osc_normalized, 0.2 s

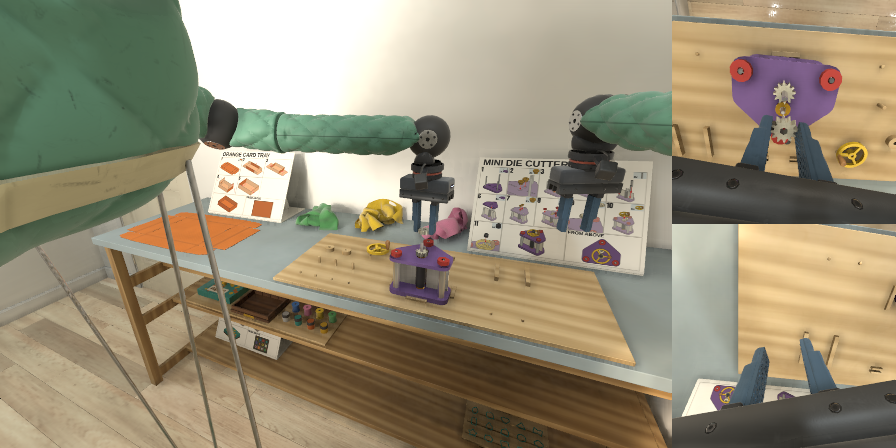R 686 -567 192, 0 0 -100, -31 95 0, 35. L 643 -272 169, 1 0 -100, 20 98 0, 26. Base. Camera -77 -389 458, 84 41 -36, 42 -91 -5

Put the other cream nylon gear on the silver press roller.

[0.000, -0.002, -0.001, 0.000, 0.000, 0.000, 0.36, -0.004, -0.012, -0.080, 0.000, 0.000, 0.000, 1.00, 0.000, 0.000, 0.000]
